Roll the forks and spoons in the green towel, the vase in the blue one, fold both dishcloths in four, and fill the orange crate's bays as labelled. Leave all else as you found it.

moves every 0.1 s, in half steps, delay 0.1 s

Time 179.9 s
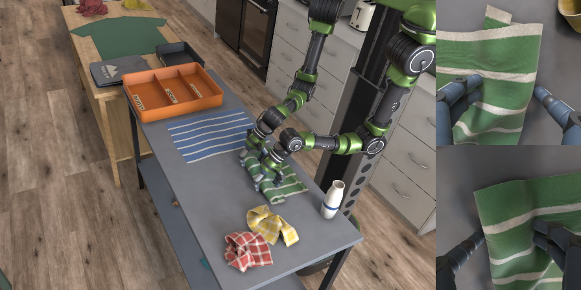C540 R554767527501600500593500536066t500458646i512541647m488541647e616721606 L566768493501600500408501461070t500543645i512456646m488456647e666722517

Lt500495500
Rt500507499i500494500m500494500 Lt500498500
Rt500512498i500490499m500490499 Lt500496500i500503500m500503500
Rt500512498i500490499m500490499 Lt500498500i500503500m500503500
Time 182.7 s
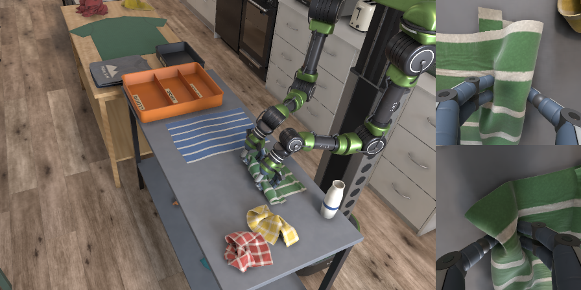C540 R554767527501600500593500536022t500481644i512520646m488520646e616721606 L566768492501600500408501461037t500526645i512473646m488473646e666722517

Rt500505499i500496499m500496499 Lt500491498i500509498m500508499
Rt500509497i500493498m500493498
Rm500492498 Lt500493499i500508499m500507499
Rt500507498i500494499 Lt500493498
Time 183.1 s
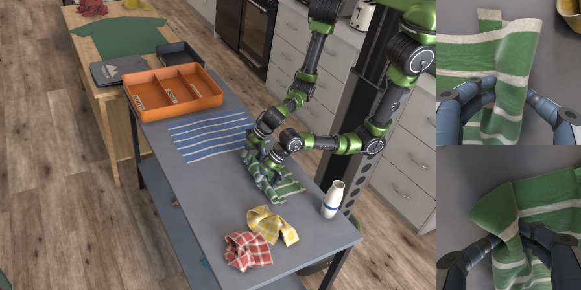C540 R554767527500600500593500536017t500484644i512517645m488519645e616721606 L566768492501600500408501461029t500522644i512476646m488477646e666722517

Lt500492498
Ri500496499m500493499 Li500509498m500507498
Rt500506499i500496499
R500502500t500506498m500492498
Ri500495499
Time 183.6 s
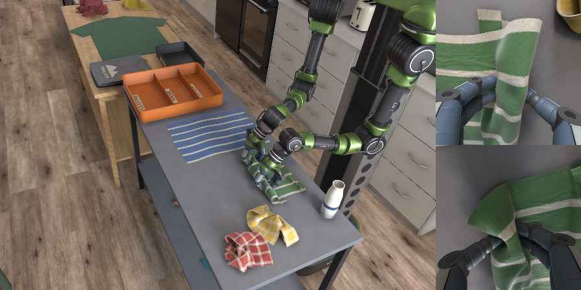C540 R554767527500600500593500536014t500485643i512515645m488518646e616721606 L566767492501600500408501461028t500522644i512476646m488477646e666722517

Rt500506498
Lt500492498
Ri500497499m500493498
Rt500504499i500498499 Lm500507499
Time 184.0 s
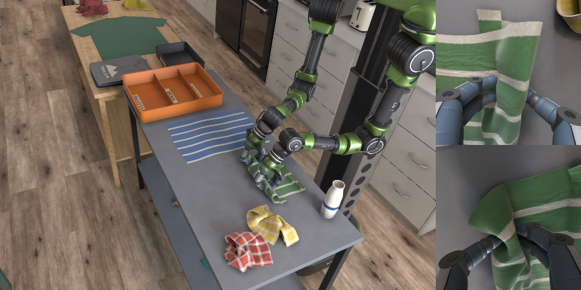C540 R553767527500600500593500536012t500486643i512513645m488517646e616721606 L566767492501600500408501461027t500522644i512477646m488478646e666722517

Ri500499500m500494499 Lt500492498
Rt500503500m500495499
Lm500507498
R502502501t500502500i500500501m500496499
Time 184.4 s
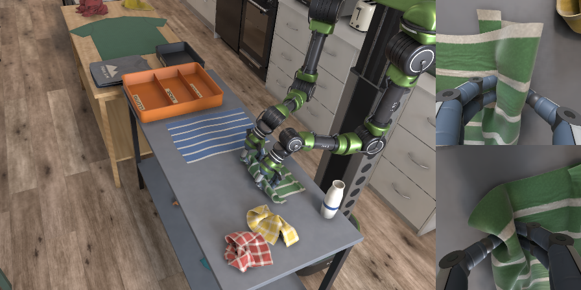C540 R553767527500600500593500536013t500486644i512513645m488517646e616721606 L566767492501600500408501461027t500521644i512477646m488478646e666722517

Rt500501500 Lt500493498m500506498
Rt500505498i500497499m500493498 Lt500488496i500511497m500510497
Rt500511496i500492497m500489497 Lt500487496i500512497
Rt500512495i500491496m500487496
hold
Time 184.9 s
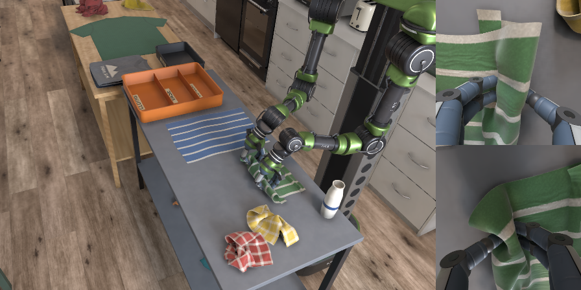C540 R553767527500600500593500536011t500487644i512512645m488517646e616721606 L566767492501600500408501461026t500521644i512477646m488478646e666722517

Lm500510497
hold
hold
hold
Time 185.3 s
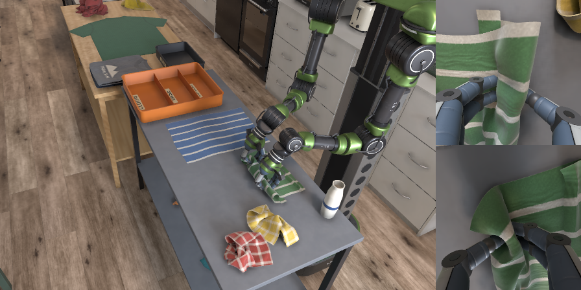C540 R553767527500600500593500536006t500489643i512509644m488516646e616721606 L566767492501600500408501461025t500521644i512478646m488479646e666722517

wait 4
R502496501 L502494501
R502488501 L502488501
R502484501 L500482500
R501480503t500508497 L500480500t500488496i500512497m500510498
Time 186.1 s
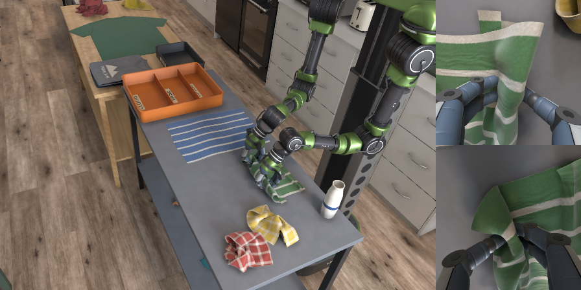C540 R553766527501600500593500536005t500490642i512509644m488515646e616721606 L566766492501600500408501461022t500519644i512480646m488480645e666722517

R501480503 L502480501t500489496i500509497m500510497
R501478503 L502478501i500507498m500511497
R500476500i500495498m500490496 L499476502t500490497
R497476501t500508497 L499474502
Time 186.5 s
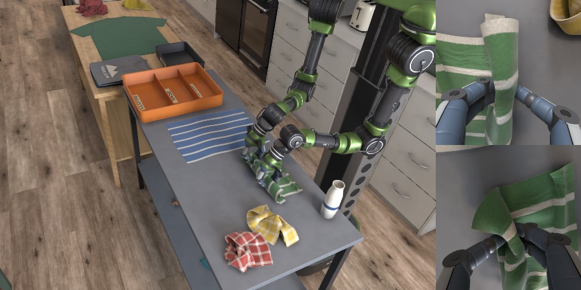C540 R553763527500600500593500536004t500490642i512509644m488514646e616721606 L566763492501600500408501461014t500515643i512487644m488480646e665722517

R495472502 L497470503t500491497i500504499m500511497
R493468501500498500500 L494466504499498502500t500492497i500503499m500510497
R490464502 L491462505t500494498i500502500m500509498
R488460501500498500500 L491462505500496500500t500496499i500500501m500507498
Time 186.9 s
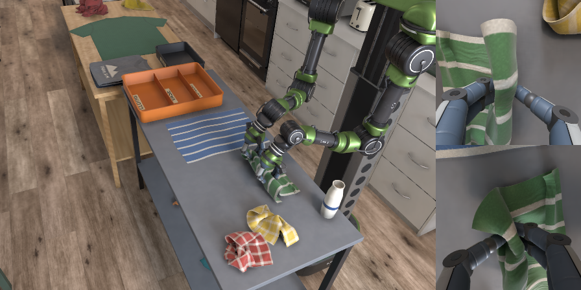C540 R552758527501600500593500536004t500491643i512509644m488514646e615720605 L565758492500600499408500460014t500515644i512487644m488480646e664722517

R486458502500498500500m500489496 L489460504t500498500i500499501m500506499
R486460502500496500500 L489460504500496500500t500499500i500499501m500505499
R484462501 L488460503500496500500t500499500i500498501m500504499
R480464500 L486462502t500499500
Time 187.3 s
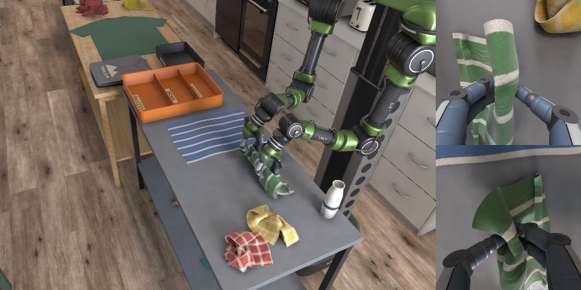C540 R550751527500600500592500538004t500490643i512509644m488514646e613720603 L563751493500600499409500459016t500516644i512486645m488481647e660721516

R476466495500498500500i500494498 L479466497500498500500t500500501m500503499
R472470494 L474470495500498500500i500499500
R467472491500498500500 L468472492
R463474489 L467474491500498500500
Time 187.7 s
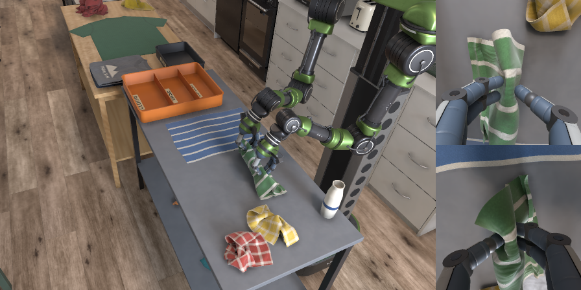C540 R545745526501600500592499539003t500490643i512510644m488511645e610719599 L559745492500600500410500457016t500517645i512485646m488483646e655721515

R461474489499498502500t500505498i500497499m500495498 L465476490500498500500t500503500i500497501m500498501
R461474489 L465476490m500498501
R461474489499498502500 L463476489500498500500
R463474489t500505499 L463476489
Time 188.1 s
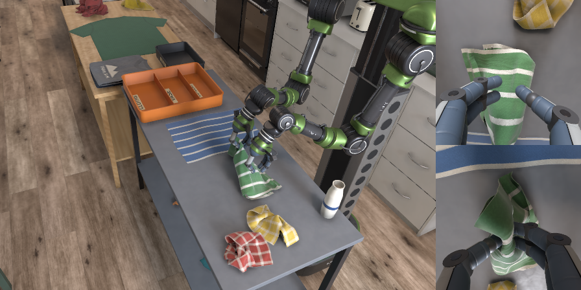C540 R538741524500600500591500540003t500490643i512510644m488511645e605717595 L552741490501600500410500456020t500519645i512483647m488482647e647719514

R461474489500498500500i500497500m500496499 L463476489500498500500i500499500
R461474489500498500500 L463474489499498502500
R461474489t500504499 L463474489499498502500
R465476490499498502500t500502499i500498500m500496499 L467476489
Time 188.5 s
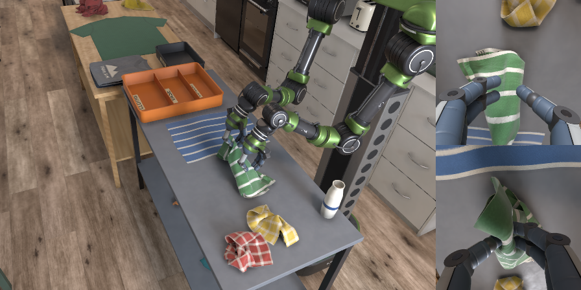C540 R530737522500600500591500542004t500490644i512510645m488512646e600714590 L545737488500600500410500455021t500519645i512482647m488482647e639717512

R476482495i500499500m500497499 L478484494500498500500
Rt500501500i500500501m500498500 L490490498
Rt500501500i500501500
Rt500500501i500501500m500499499
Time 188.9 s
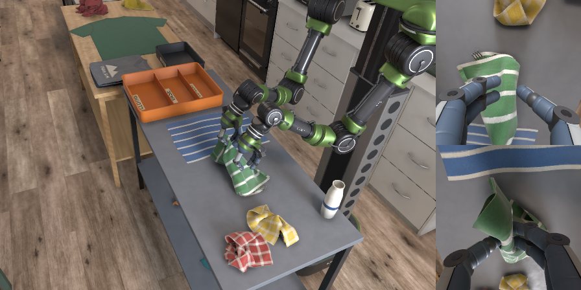C540 R526734521500600500591500542005t500489645i512510646m488512646e596712588 L541735487501600500411500455021t500519645i512482647m488482647e634715511

Rm500499500
hold
L502500501
R502500501t500497500i500502501m500502500
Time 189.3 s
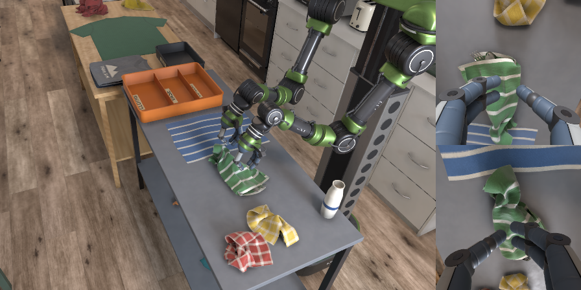C540 R526734521500600500591501542005t500489645i512511646m488511646e596712588 L541734487500600500411500454021t500519645i512482647m488482647e634714511

hold
Ri500502501
hold
Rm500501500
hold
R501500512t500492500i500509500m500509500 L509502509t500509500i500492500m500492500
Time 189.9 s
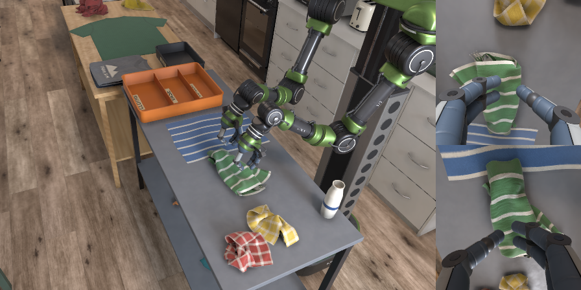C540 R526734521500600500591500542010t500486645i512513647m488513646e596712588 L541735487500600500411500455021t500519645i512482647m488482647e634715511

R500502529501502498500t500484500i500516500m500516500 L524508520500502500500t500511500i500489500m500489500
R500506547501504498500i500515500 L539512531
R501508555500504500500 L547514537i500495500
R499506559500504500500 L548514540500502500500
